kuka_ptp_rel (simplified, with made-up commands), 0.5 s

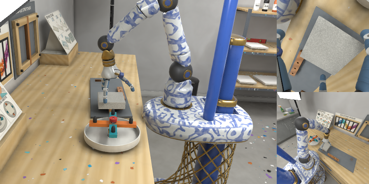R joints -26 15 -28 123 7 55 -13, 374 -1 956, -19 -2 -98, 98 11 -19, 142, tips 0 -93 140, 81 46 140, -80 46 140. Torso joints 531. Base. Camera 357 1231 1475, -8 -92 -38, -100 5 8

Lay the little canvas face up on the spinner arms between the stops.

PTP_REL {A1 1.28, A2 3.57, A3 1.10, A4 1.52, A5 2.19, A6 -4.70, A7 -1.88}
